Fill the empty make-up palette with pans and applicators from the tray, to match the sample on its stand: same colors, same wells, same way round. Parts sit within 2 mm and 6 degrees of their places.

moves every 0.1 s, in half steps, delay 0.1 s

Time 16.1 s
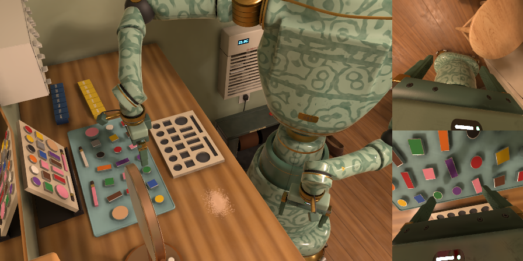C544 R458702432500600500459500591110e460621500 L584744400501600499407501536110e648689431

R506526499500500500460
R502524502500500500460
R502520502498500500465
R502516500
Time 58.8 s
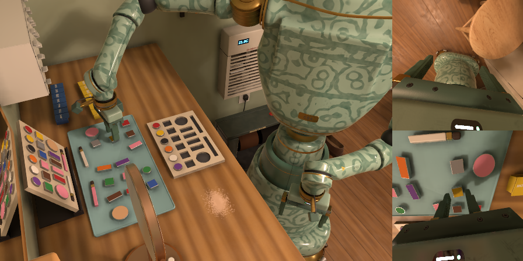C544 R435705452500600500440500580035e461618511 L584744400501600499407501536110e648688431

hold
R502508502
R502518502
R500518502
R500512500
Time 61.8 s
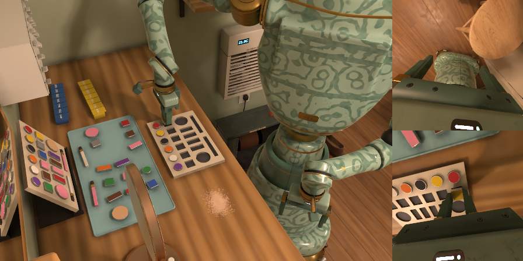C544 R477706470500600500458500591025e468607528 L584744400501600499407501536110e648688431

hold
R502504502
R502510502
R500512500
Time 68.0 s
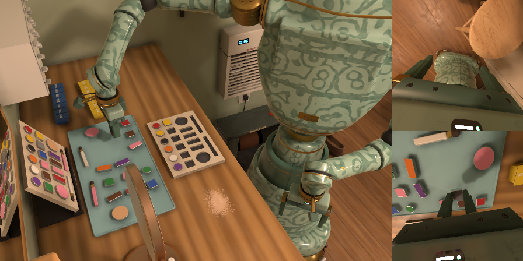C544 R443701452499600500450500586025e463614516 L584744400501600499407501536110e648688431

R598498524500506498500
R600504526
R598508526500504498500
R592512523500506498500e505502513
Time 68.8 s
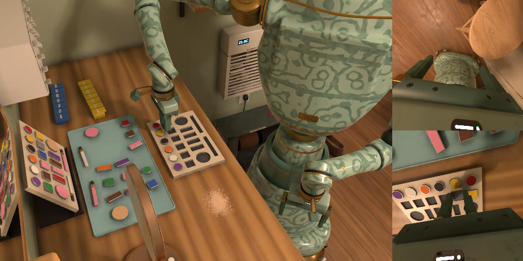C544 R479704461500600500457500590025e464611521 L584744400501600499407501536110e648688431

R510506503500502500500
hold
hold
hold
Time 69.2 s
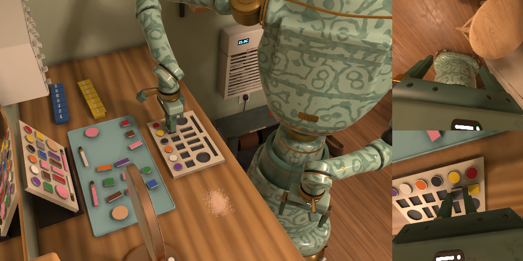C544 R481706462500600500458500591025e464612521 L584744400501600499407501536110e648688431

R502500502
R504502502
R504506502
R502508502
R500508500
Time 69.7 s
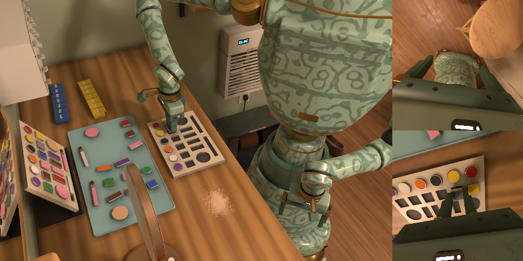C544 R481707462500600500458500591025e464612521 L584744400501600499407501536110e649688431

R500508500
R502508500
R502508500
R500506502
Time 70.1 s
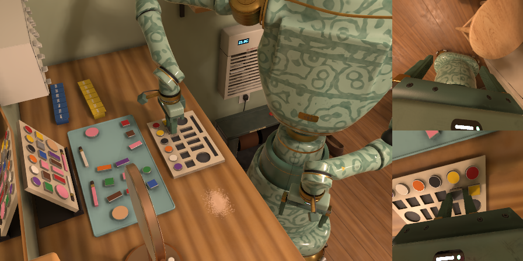C544 R481708462500600500458500591025e464613520 L584744400501600499407501536110e649688431

R500502502
hold
R500500500
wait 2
R500500500500502500503
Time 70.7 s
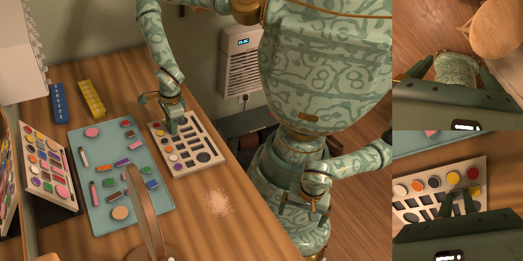C544 R481709462500600500458500591025e464613520 L584744400501600499407501536110e649688431

hold
R500492500
R502480500
R499474488500498500500
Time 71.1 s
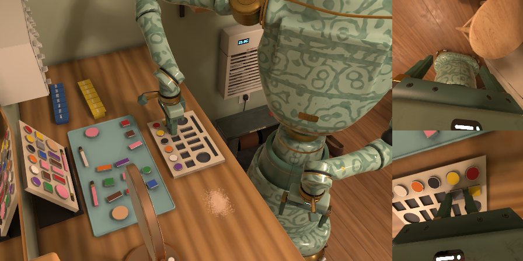C544 R481708462500600500459500591028e464612520 L583744400501600499407501536110e649688431

R493474465500496500500
R488476439500496500500
R483478412500494500500
R480482398502494500507
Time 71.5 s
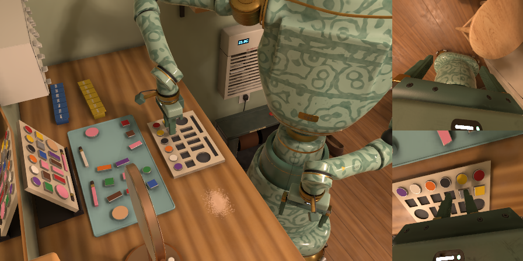C544 R480703452500600500457500590028e462616514 L584744400501600499407501536110e648688431

R479488391500494500500e485536412
R479494391500494500500e491534409
R477498391500494502500e497532407
R480508398500494500500
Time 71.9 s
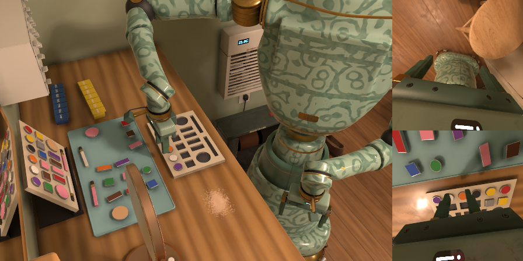C544 R475700429501600501453500588035e460624494 L583744400501600499407501536110e648688431

R480512402498494502500
R484514420498494502500
R490516443498494502500
R493514465498494502500
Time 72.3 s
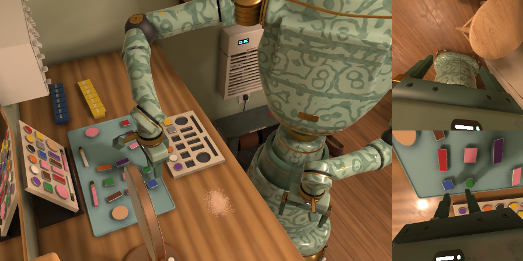C544 R471703410500600501449500586035e462630478 L584744400501600499407501536110e648688431

R496510483
R496506496500496500500
hold
hold
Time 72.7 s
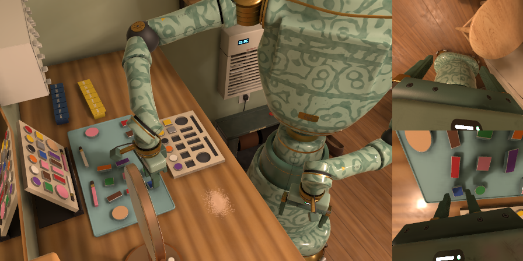C544 R471705406500600501446500584035e463631476 L584744400501600499407501536110e649688431

hold
R500508502
R500518502
R502518502500498500500
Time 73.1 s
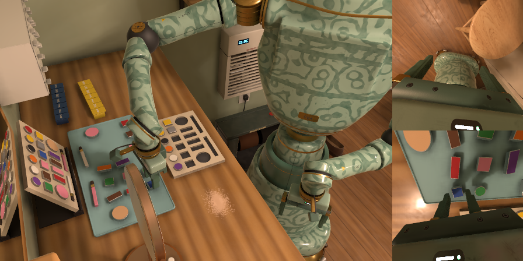C544 R470707407500600501446500584035e463632476 L584744400501600499407501536110e649688431

R502512500
R500508500
hold
hold
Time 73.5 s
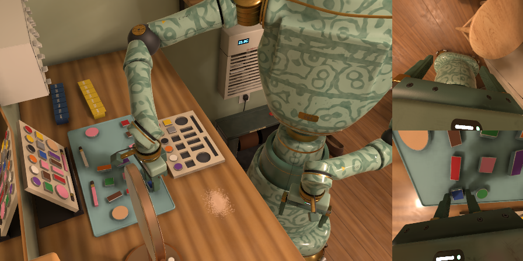C544 R471709406500600501445500584035e464633475 L584744400501600499407501536110e649688431

R500500502498500502488
hold
R500500500500500500500
hold
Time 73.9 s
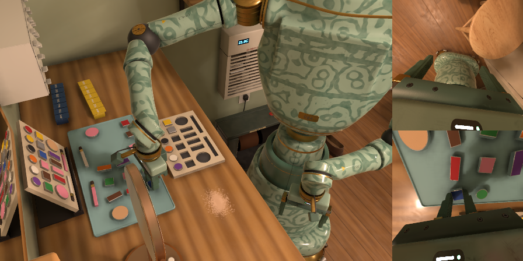C544 R471709407500600500445500583025e464633476 L584744400501600499407501536110e649688431

R502498500
R502486500
R502474504
R506472521500502500500
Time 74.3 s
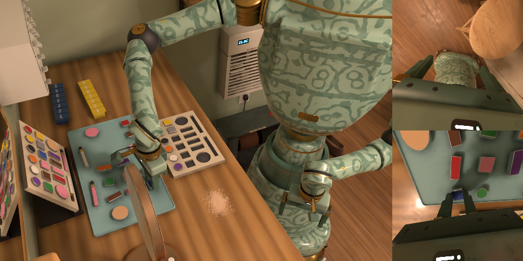C544 R471706407500600500445500583025e463632477 L584744400501600499407501536110e648688431

R514478540500504500500
R520482564500506500500
R526484581500506500500
R529488589500508498500
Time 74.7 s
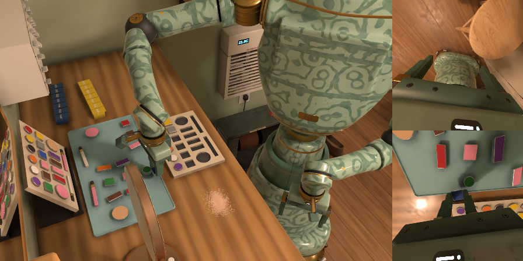C544 R474702419499600499448500585025e461627488 L583744400501600499407501536110e648688431

R531494594502508498500
R531500594502506498500
R531504592502506500500
R528508585500506500500
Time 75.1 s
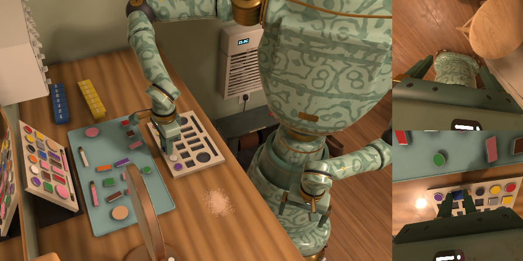C544 R481702439499600500453500588025e460622504 L584744400501600499407501536110e649688431

R525510577500506498500
R520514558502508498500
R514514542502508500500
R508510523500506500500
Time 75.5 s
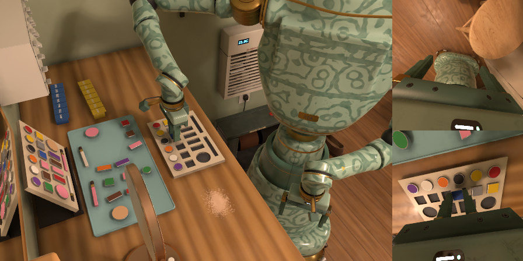C544 R485705452500600500457500590025e462618513 L584744400501600499407501536110e649688431

R503504510
hold
hold
hold
R500504502
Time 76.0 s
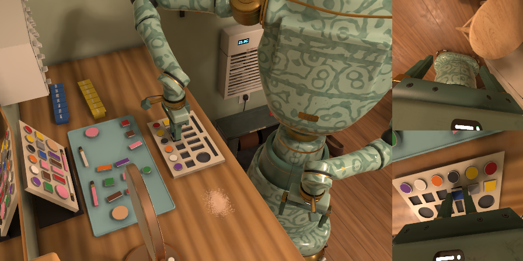C544 R485706453500600500458500591025e462617513 L584744400501600499407501536110e649688431

R500510502
R500512502
R500510500
R502508500500500500497
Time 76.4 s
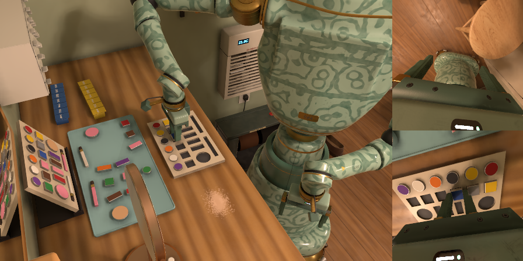C544 R485707453500600500458500591026e462618513 L584744400501600499407501536110e649688431

R500510500
R500506500
hold
hold
